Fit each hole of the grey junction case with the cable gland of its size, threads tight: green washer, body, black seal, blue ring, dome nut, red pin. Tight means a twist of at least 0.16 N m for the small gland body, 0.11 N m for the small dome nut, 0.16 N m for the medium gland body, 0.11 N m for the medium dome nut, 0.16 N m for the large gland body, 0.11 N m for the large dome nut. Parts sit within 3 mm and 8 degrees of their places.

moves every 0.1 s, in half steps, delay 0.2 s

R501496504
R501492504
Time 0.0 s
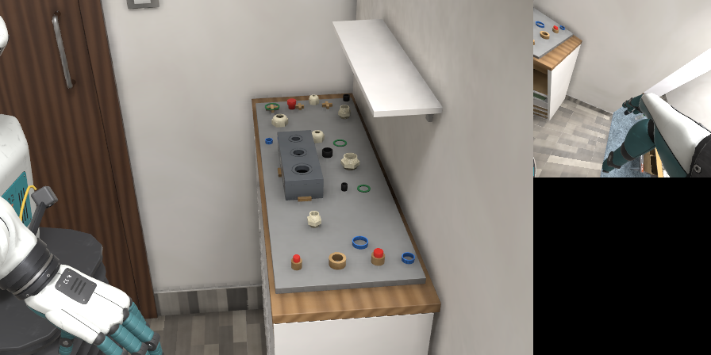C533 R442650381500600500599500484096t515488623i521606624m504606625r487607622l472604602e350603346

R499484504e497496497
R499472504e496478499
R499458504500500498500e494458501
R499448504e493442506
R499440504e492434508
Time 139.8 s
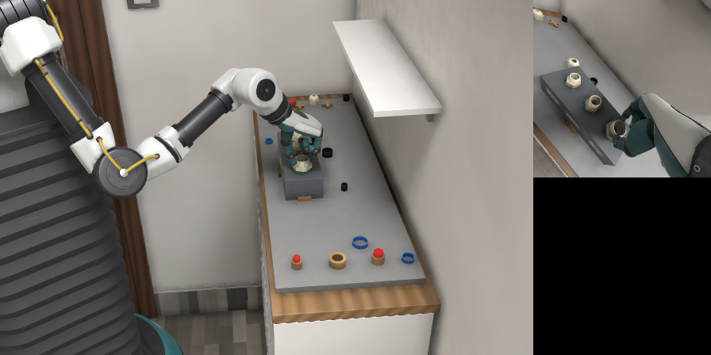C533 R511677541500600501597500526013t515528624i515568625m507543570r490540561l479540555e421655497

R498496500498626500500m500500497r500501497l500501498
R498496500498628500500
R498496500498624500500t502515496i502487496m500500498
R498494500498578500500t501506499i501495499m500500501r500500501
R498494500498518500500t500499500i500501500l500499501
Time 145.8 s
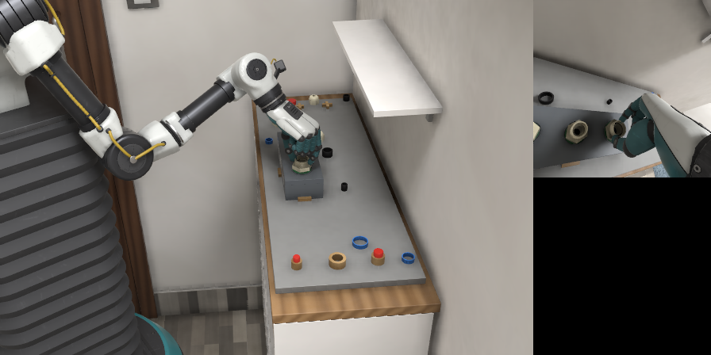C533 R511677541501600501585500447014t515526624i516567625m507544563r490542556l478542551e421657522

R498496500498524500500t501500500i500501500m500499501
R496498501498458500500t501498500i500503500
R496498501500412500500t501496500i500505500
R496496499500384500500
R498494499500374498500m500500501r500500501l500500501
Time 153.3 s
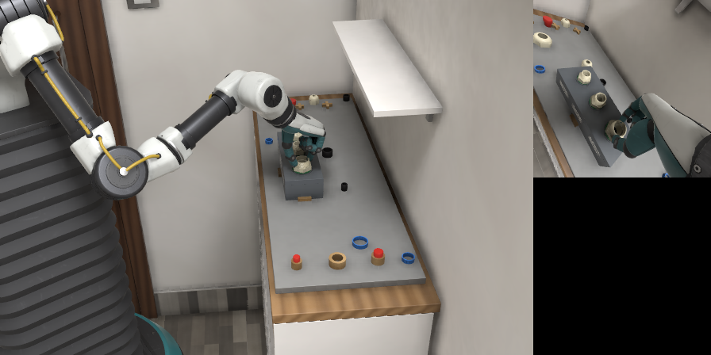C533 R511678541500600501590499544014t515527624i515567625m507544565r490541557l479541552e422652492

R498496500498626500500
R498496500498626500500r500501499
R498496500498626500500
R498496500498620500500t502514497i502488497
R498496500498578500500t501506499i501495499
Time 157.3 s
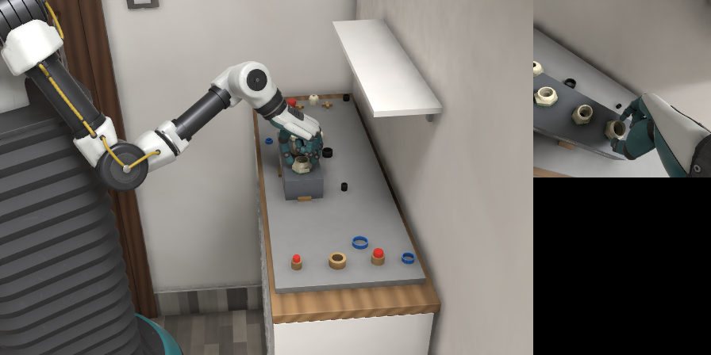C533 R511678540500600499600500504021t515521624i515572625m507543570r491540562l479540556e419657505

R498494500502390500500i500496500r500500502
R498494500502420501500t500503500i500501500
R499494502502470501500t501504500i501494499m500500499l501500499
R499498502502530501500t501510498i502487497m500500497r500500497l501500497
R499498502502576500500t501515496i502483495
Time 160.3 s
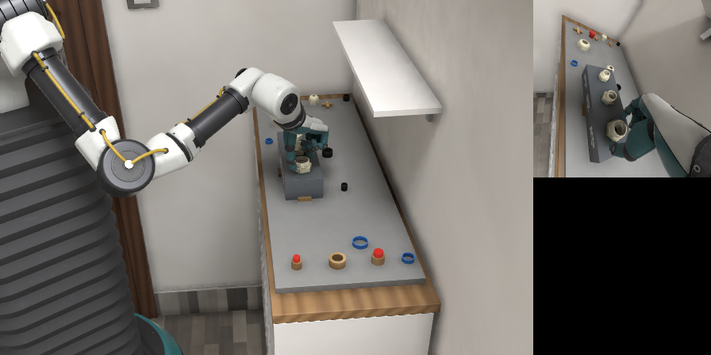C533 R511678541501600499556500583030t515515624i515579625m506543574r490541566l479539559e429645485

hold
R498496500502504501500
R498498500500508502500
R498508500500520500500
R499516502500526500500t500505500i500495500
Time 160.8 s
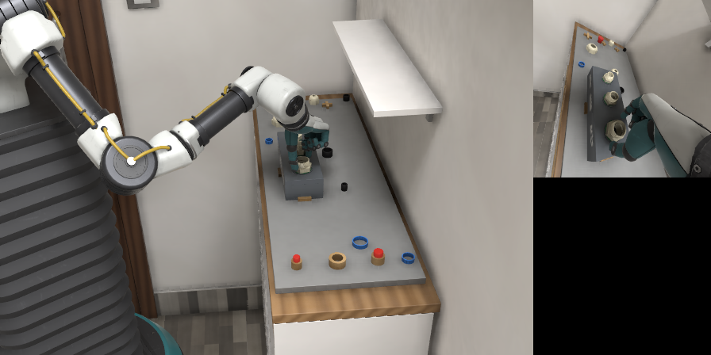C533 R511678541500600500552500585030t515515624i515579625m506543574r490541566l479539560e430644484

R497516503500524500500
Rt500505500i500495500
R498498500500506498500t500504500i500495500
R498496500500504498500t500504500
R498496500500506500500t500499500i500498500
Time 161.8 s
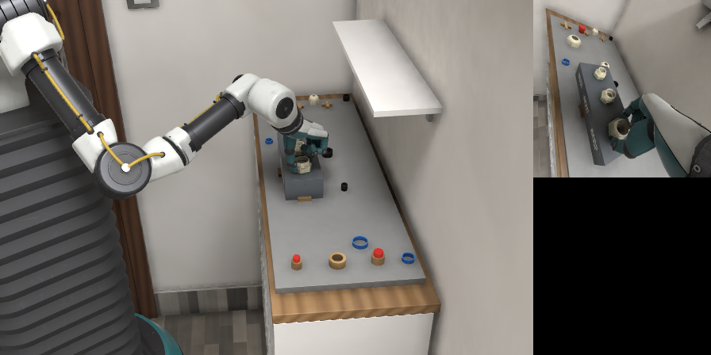C533 R511681541500600501570499571020t515522624i516572625m506543573r490541565l479539558e426648486

R499496502498604500500m500500497l501501498
R499496502498600500500m500500497r500500497l500500498
R498498500498584500500
R498496500498562499500t505523493m500500497r500501497l500500498
R498496499498548500500
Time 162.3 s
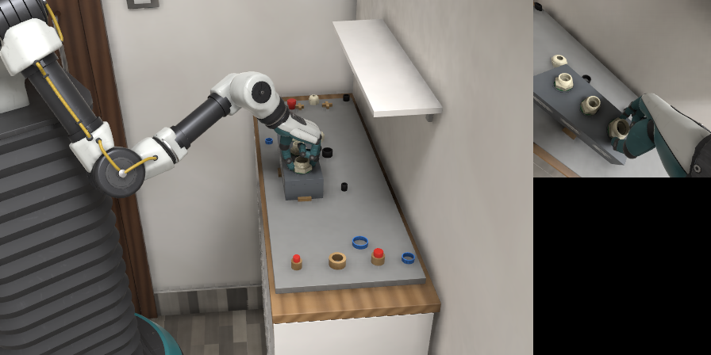C533 R511681541500600501599500511019t513523624i515571625m506543568r490540560l479540554e419657503

R498496499498542500500t508523493i502478493m500500497r500501498l500501498
R498496499498534500500
R496496499498524500500t509524494m500501498r499501499l500501499
R496496499500518500500
R496496499500516500500
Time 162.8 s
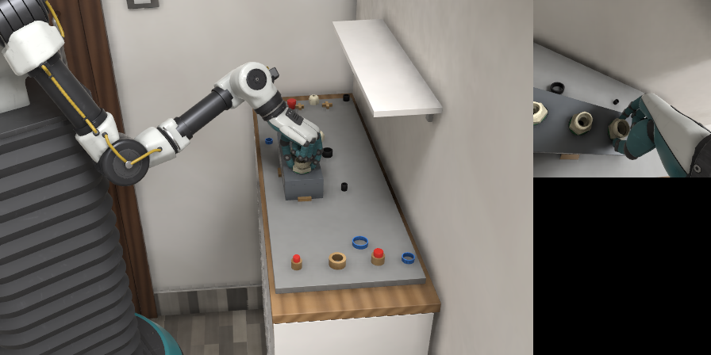C533 R511681541500600500595500470019t511523624i516570625m506543564r490541557l478541552e418658516

R496496499500516500500t511524494m500501500r500501499
R496496499500514500500
R496496499500512500500
hold
R496496501498506500500t512525493i501479494
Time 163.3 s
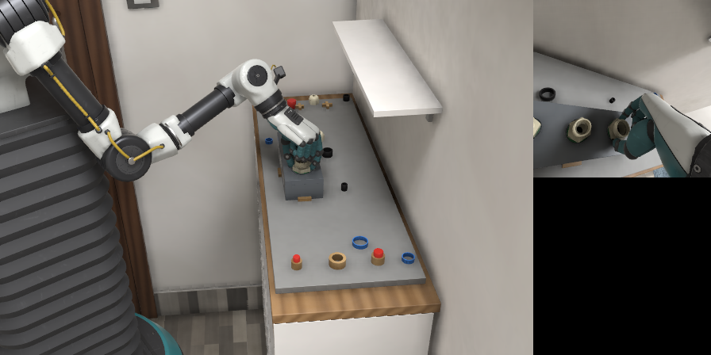C533 R511681541501600500591500458020t510522624i516570625m506545563r490543556l478541551e419658519

hold
R496496501500506500500t513525493
hold
R496496501500500500500t514525493
hold
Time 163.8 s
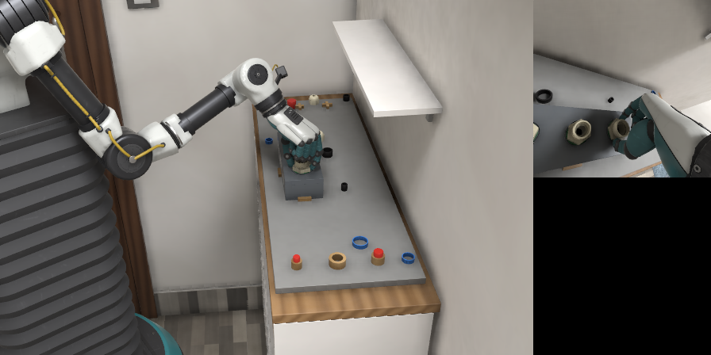C533 R511681541501600500589499455020t510522624i516570625m506545563r490543556l478542551e419658521

hold
Rt515525493
hold
Rt509514497i500488497
Rt501501500i500499500
Rt500498500i500502500
R498496500t500496500i500503500
Rt500496500i500503500
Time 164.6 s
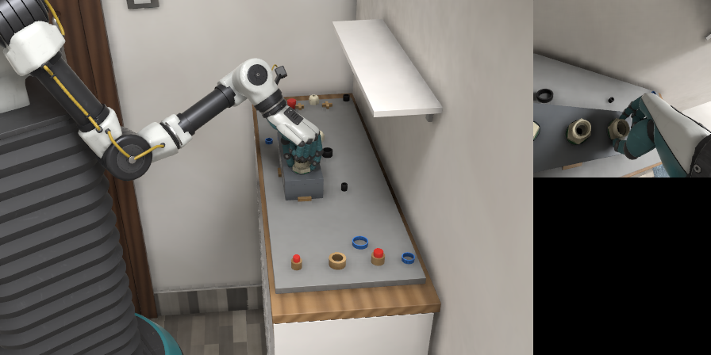C533 R511681541501600500590499456021t511522624i516571625m506545563r490543556l478542551e419658521

hold
Rt501498500i500501500m500499503r500499502l500499502
Rt503500500m500499507r500497503l500499504
Rt503500500i499500500m500498507r500498506l500499503
Rt503501500m500500506r500499504l501499505
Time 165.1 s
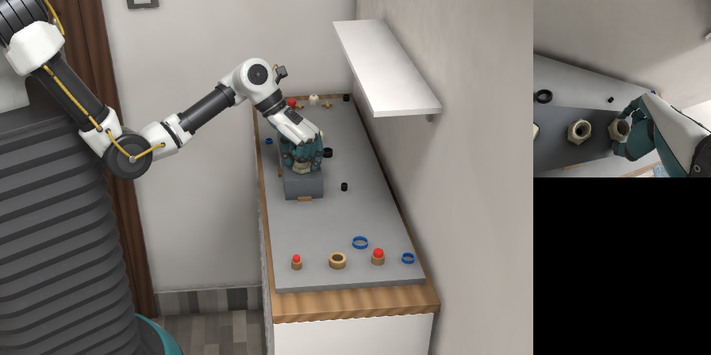C533 R511681541501600500589499455027t511517624i516575626m506544565r490542557l478541552e419658521

R496486501m500500504
R497466503m500500503r500500502l501499504
R497450515503502497500t501505500i500494500m500500502r500500504
R495446542511510493500
R493456567518518490500t501504500i500495500
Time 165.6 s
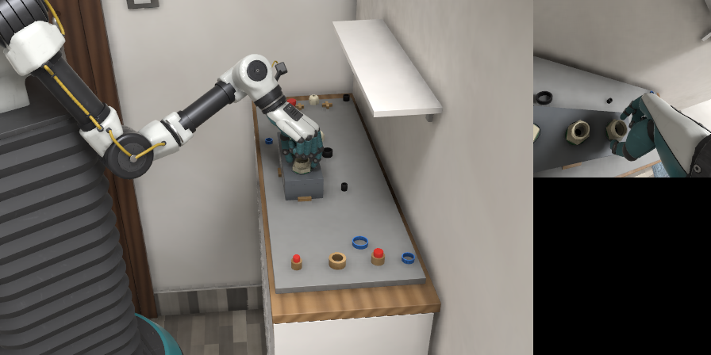C533 R511677541501600500589499454026t514518624i515575626m506543573r490540563l479539559e419658521

R491472584524522486500t500501500
R491486584523522484500t501505499i501493498
R493494576519520485500t500502500i500499500
R494496561516516488500t500505499i500494499r500500499
R494496545512512491500t501512498i502488497m500500497r500500497l500500498
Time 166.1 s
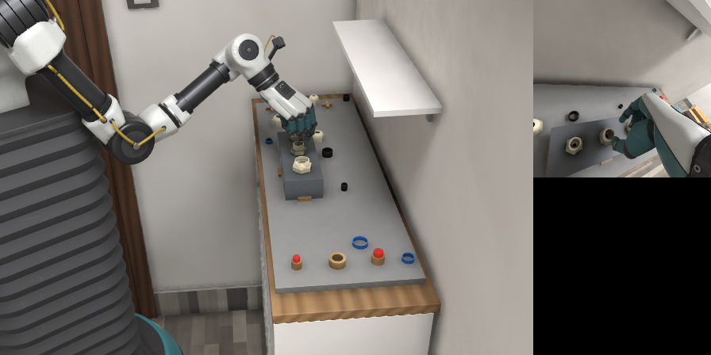C533 R510670558512598515581499441015t515525624i516566625m506543574r490540566l479539560e418656534

R495498530509508494500t500499500i500502500m500500501r500500501l500500501
Rm500500501l500500501
Rt499493502r500500502
R498496500
hold
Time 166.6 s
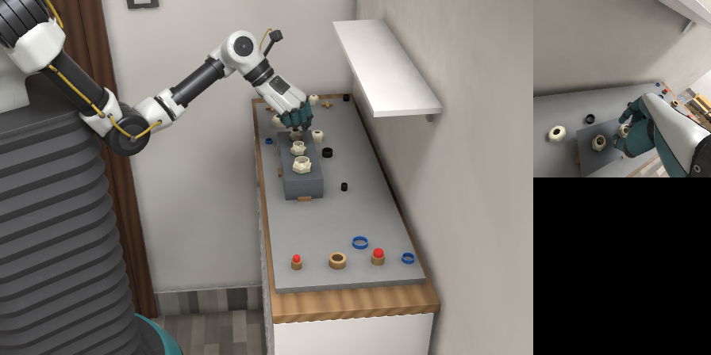C533 R510670567519596521576499435014t515526624i516567625m507543574r490540566l479539560e415655542

hold
B505498506
B513496516
B523493528
B532490538
B539488546
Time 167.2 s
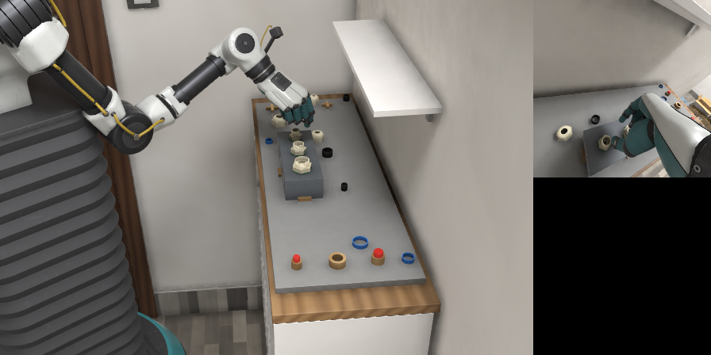C533 R512669572518596522578499438016t515524625i516568625m507543574r490540566l479539560e417655544

B543488551
B543488552
B541488550
B535490543
B528492534
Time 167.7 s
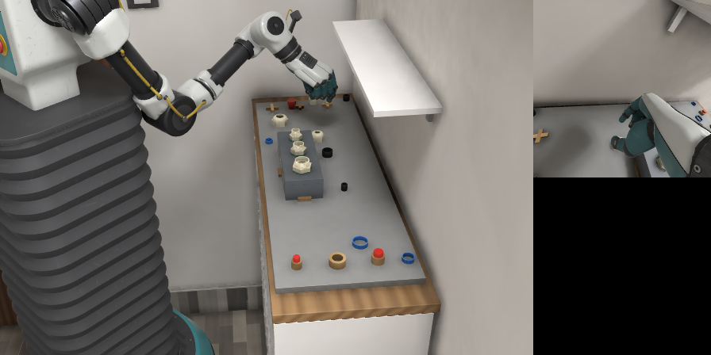C533 R528670607514596524588500452016t515524625i516568625m507543574r490540566l479539560e437655562

B518495522
B508497510
hold
hold
hold
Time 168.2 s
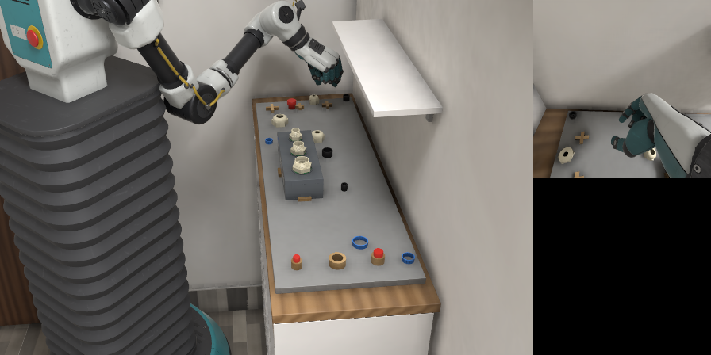C533 R532670626512596525592499460016t515524625i516568625m507543574r490540566l479539560e447656574

hold
hold
hold
hold
hold
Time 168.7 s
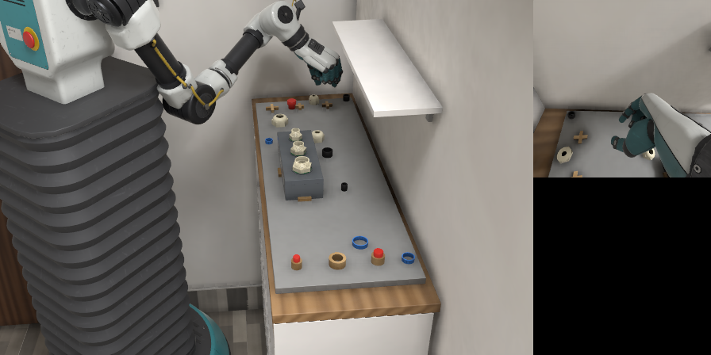C533 R532670625512596525592499460016t515524625i516568625m507543574r490540566l479539560e448655574

hold
hold
R508504517503504497500
R521512536509508496500
R534522558517514492500
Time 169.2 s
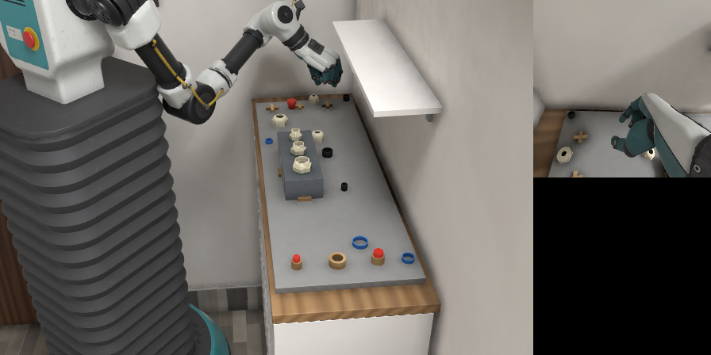C533 R532670625512596525592499460016t515524625i516568625m507543574r490540566l479539560e448655574

R541528573520520489500
R546534582522522487500
R546534584524522486500
R541536573522518487500
R534534560518516488500
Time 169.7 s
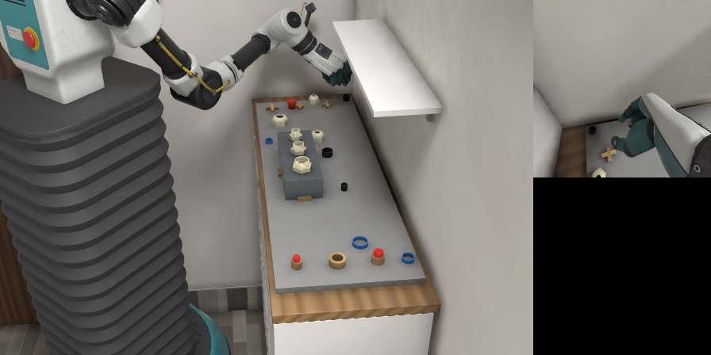C533 R542677641523591536585499447016t515524625i516568625m507543574r490540566l479539560e451650582

R521534538510510491500
R508528519
R499518504
hold
hold
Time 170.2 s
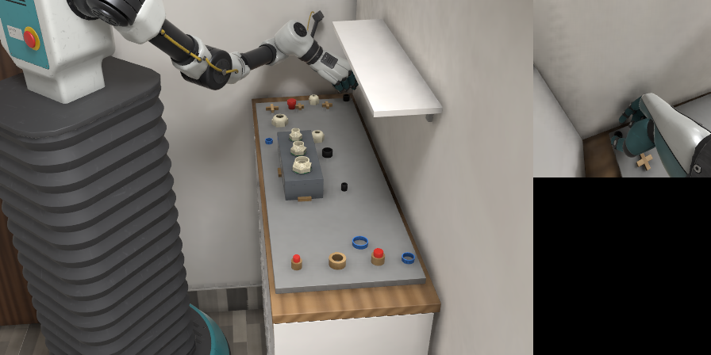C533 R549686652532585542580499440016t515524625i516568625m507543574r490540566l479539560e457641590

R496512501
R496528501
R496534501
R498528500
R498516499
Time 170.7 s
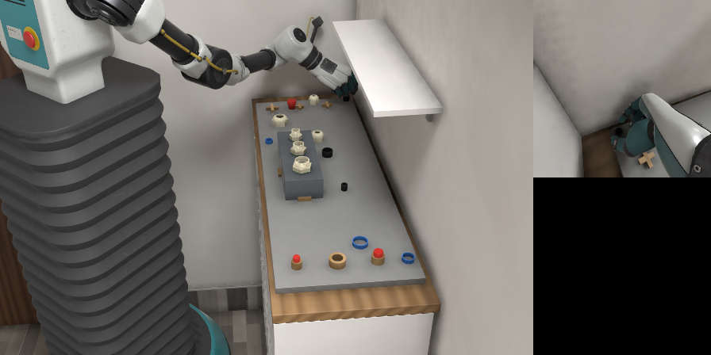C533 R549690653532585542580499440016t515524625i516568625m507543574r490540566l479539560e457641590

hold
hold
Rt500507499i499497500
hold
Rt500506500i500496500
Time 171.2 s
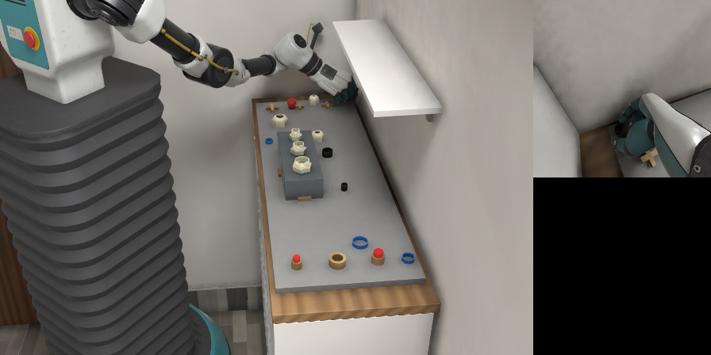C533 R549693652532585542580499440016t515525625i515568625m507543574r490540566l479539560e458640590

Rt500503500i500496500
Rt500503500i500496500
Rt500504500i500498500
Rt500503499i500497499r500500499l500500499
Rt501505498i501495498m500500497r500500497l501500497
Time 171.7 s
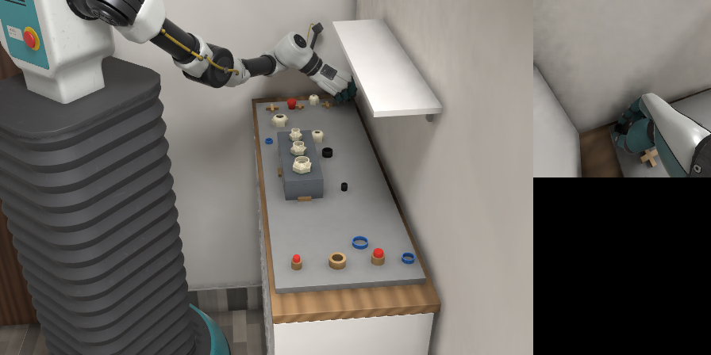C533 R549693652532585542580499440007t515532624i515564626m507543574r490540566l479539560e458640590

R498492500
R496474499t501505499i501494499m500500497r500500497l501500497
R495452497500496500500t500505499m500500497r500500497l500500497
R491436488500486500500m500500497
R486432476498476500500i500496499m500500497r500501498l500501498
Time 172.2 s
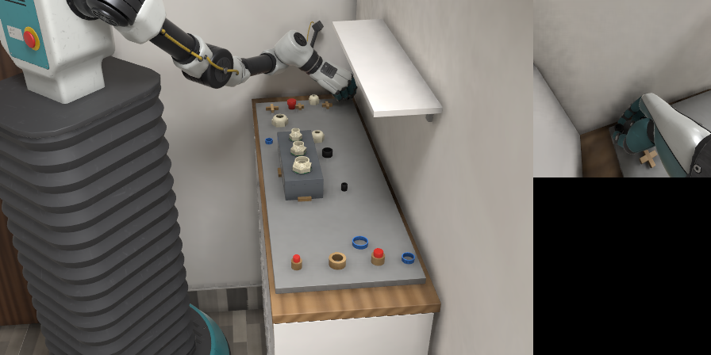C533 R549691652532585542580499440004t515534624i516562625m507544571r490540563l479539556e458641590

R482448467497468503500
R480464466495464503500
R480480466494462501500t501505499m500500499r500501499l500501499
R480484466494460501500
R480486466494460501500
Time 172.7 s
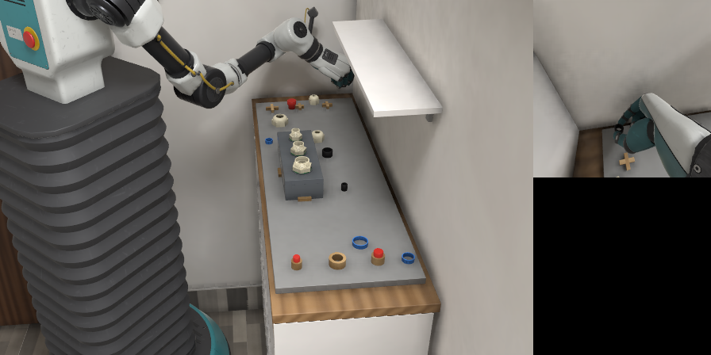C533 R545679646521586546592500460003t515534624i515561625m507544567r490541560l479540554e454649581

R482484467494462501500
R480486468496462499500
R480486468496462499500
R481486470496464501500
R484486475496470501500
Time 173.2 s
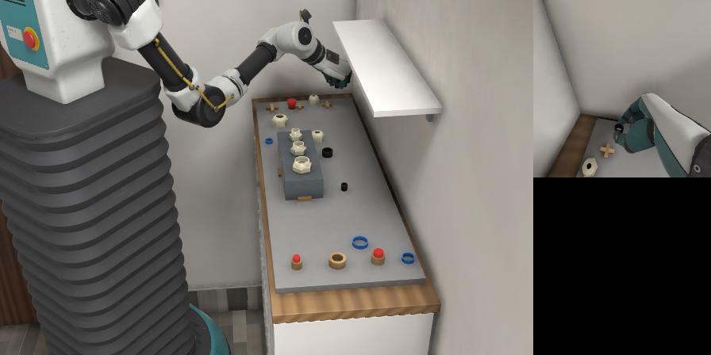C533 R540677638505588547600499491003t515534624i515561625m507544567r490541559l478541553e453655569

R486490483496478501500
R489492488498484500500
R494494493
R497496497500496500500
hold
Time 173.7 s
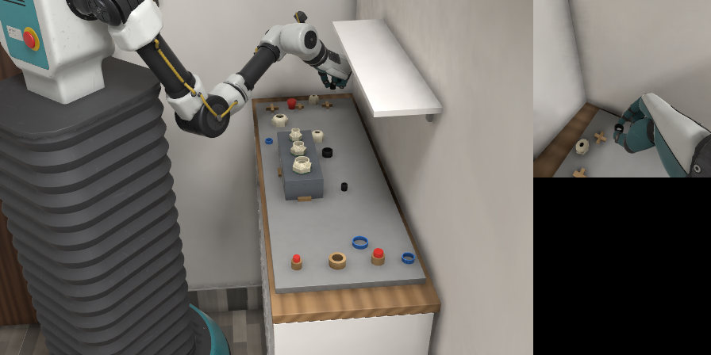C533 R537675634495590544599499512003t515534624i515561625m507544567r490541559l478541553e456657560

hold
B499500499
B494501490
B483504474
R493492496 B472507456
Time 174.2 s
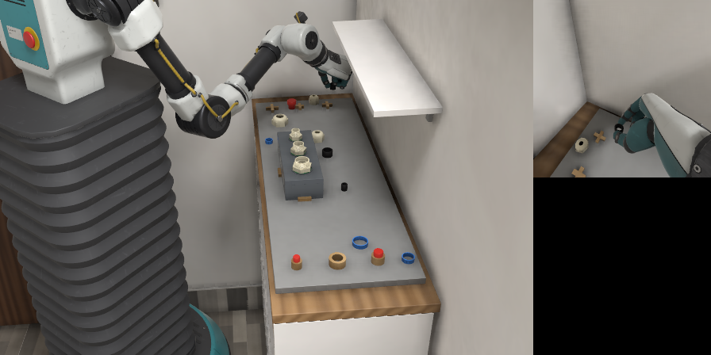C533 R537675633495590544599500512003t515534624i515561625m507544567r490541559l478541553e456657559

B463509444
B459510436
B459509437
B464508444
B473506458
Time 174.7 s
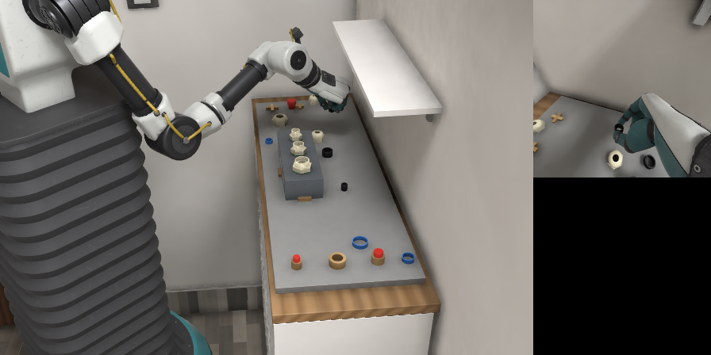C533 R532674593503589544600499494003t515534624i515561625m507544567r490541559l478541553e441658538

B485504476
hold
hold
hold
hold
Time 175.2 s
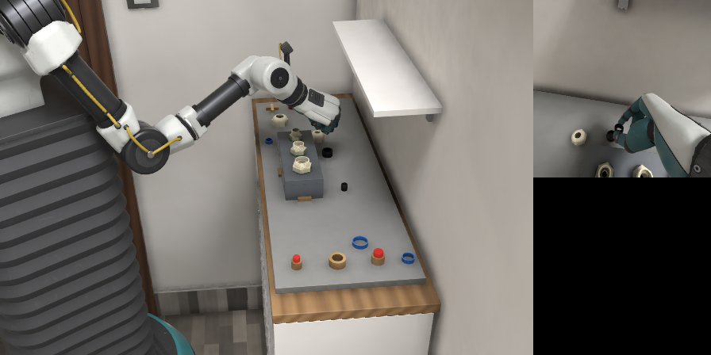C533 R526675573508590544599499484003t515534624i515561625m507544567r490541559l478541553e428657525

hold
hold
hold
hold
hold
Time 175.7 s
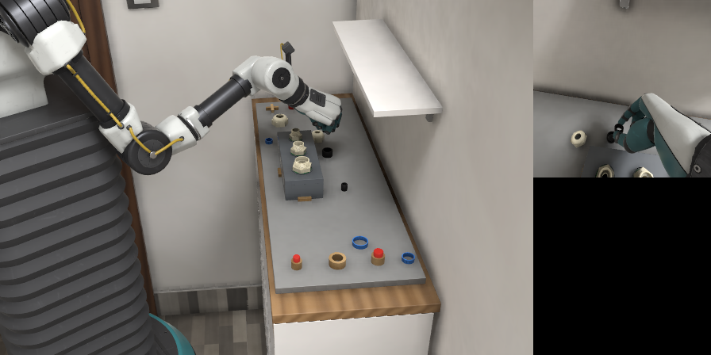C533 R527675573508590544599499484003t515534624i515561625m507544567r490541559l478541553e428658525

R493496496498492500500
R485492489498482500500
R477490481496472499500
R474486477496464499500
R472486476494460499500
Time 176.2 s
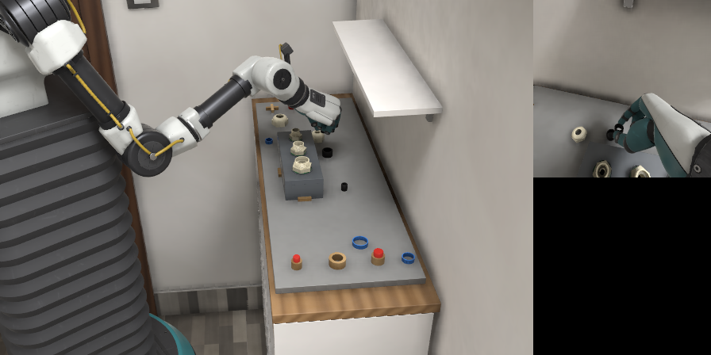C533 R525675572504590543600500491003t515534624i515561625m507544567r490541559l478541553e429658523

R470484476494458499500t502504499i501495499
R470486476494458499500
R470486476496458499500
R470488476496458499500
R470488476496458499500
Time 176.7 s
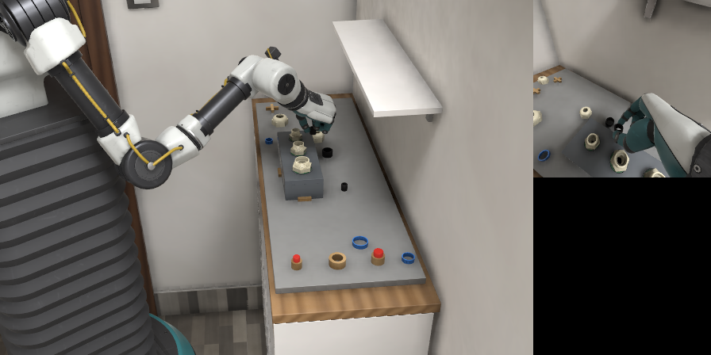C533 R518672566492592538597499524003t516534624i516561625m507544567r490541559l478541553e431656508

R472490478496462499500
R475494481496468499500
R481504488498476499500
R488510493500484500500
R493510497500492500500
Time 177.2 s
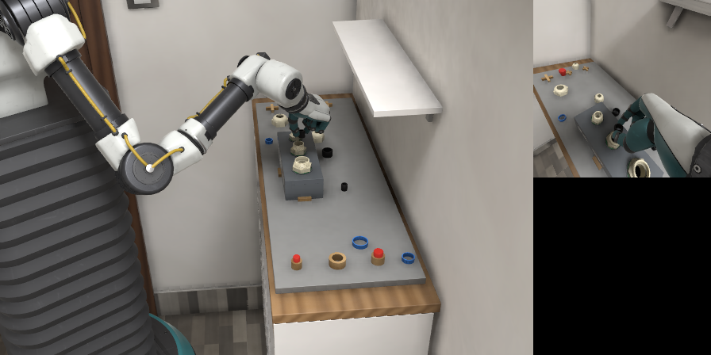C533 R512671560482594530585499553003t516534624i516561625m507544567r490541559l478541553e434651493

hold
hold
hold
R498500500
R497504497
R495506497
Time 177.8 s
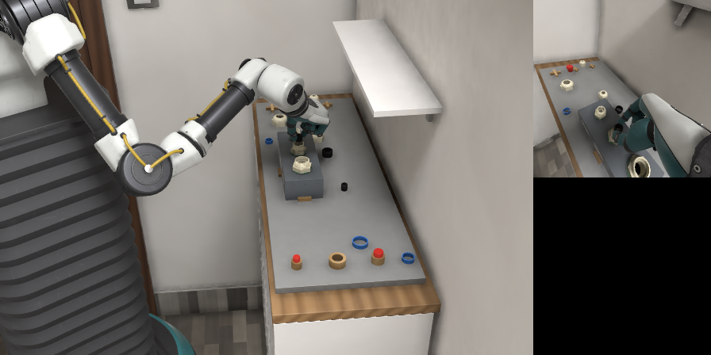C533 R511673559481594529582499557003t516534624i516561625m507544567r490541559l478541553e434650491

R496504501
R497500503502500501500
R498502500512500507500
R501504496520500514500
R503506493524500517500
